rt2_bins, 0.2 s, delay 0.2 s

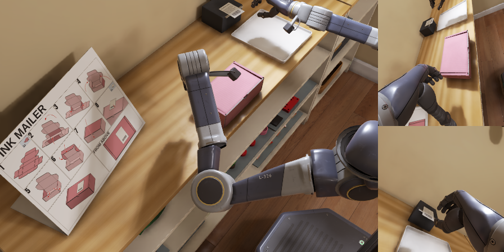R 649 -349 945, 69 -6 -72, 72 -7 69, 22, tips 15 28 124, 21 66 126, 4 65 126, -13 66 122, -27 68 109. L 547 124 933, -8 12 -99, -55 82 14, 96, tips 15 31 112, 21 -84 126, 4 -85 125, -13 -80 121, -28 -90 109. Base. Camera 87 763 1816, 38 -49 -79, -78 -63 1

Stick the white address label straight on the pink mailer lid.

0 128 128 128 128 128 128 195 128 128 128 128 128 128 128 128 128 128 128 128 128 128 128 128 128 128 128 128 128 7 128 128 128 128 131 128 128 131 128 128 131 128 128 128 128 128 128 128
